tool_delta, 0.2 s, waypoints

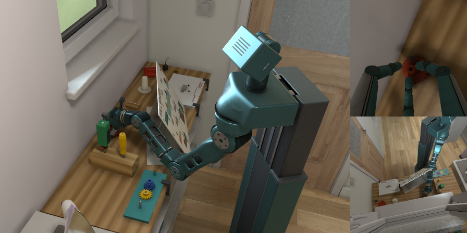R -239 1079 1331, -42 79 44, 76 58 -30, 37, tips 0 -27 152, 23 14 152, -23 13 152. Base. Camera 1927, 4 60 80, 100 -6 0

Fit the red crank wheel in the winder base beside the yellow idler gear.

R500499513500500500501t500500500i500500500m500500500
